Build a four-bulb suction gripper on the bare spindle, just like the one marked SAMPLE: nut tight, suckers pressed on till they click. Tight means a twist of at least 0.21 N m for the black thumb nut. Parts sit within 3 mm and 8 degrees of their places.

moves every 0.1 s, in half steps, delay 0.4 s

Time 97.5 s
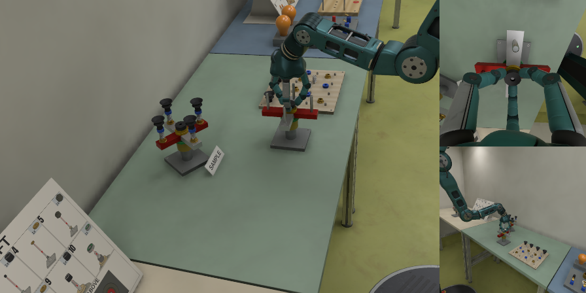C536 R525686551500600500572500431026t500479652i519511652m482511653e594637505

R500498500500518500500
R500500500500528500500
R500498500501542498500
R500498500501554498500
R500500500500562500500
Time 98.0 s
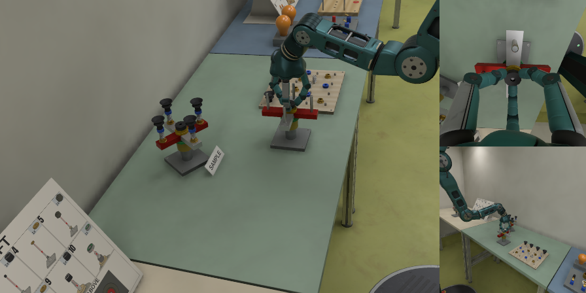C536 R525686551500600499570500428025t500479652i518510652m482510652e593637505

R500500500500566500500
R500500500500568500500
R500500500501568498500
R500500500501570498500
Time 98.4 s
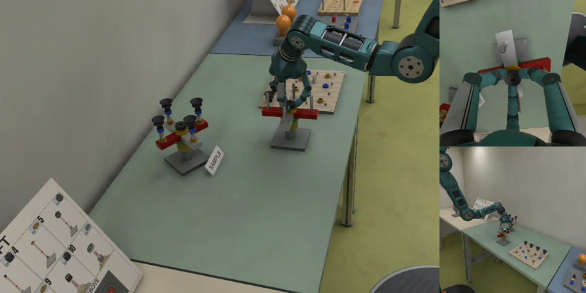C536 R525686551500600500547500412025t500479652i518510652m482510652e591636505

R500500500500570500500
R500500500500568500500
R500500500498568499500
R501500498498568499500
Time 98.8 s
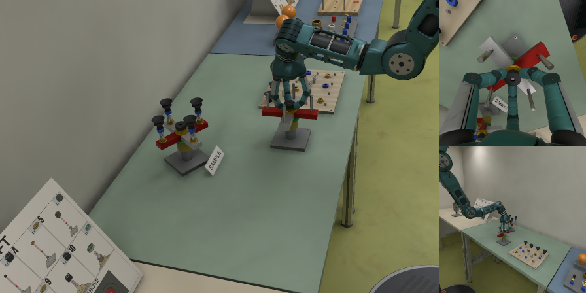C536 R525686551500600500500500400025t500479652i518510652m482510652e585634506

R500500500498566499500
R500500500499560498500
R502498499501546498500
R502498499500526500500
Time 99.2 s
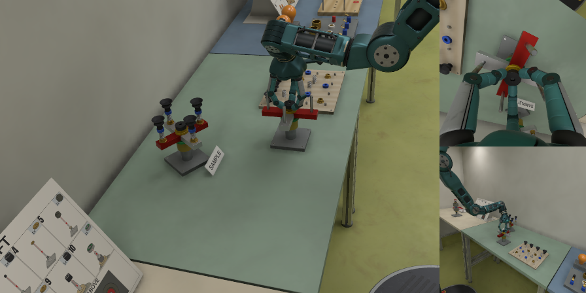C536 R525686551500600500453500412025t500479652i518510652m482510652e577629509

R500500500500514500500
R500500500500510500500
R501498498500510500500
R500500500498510499500
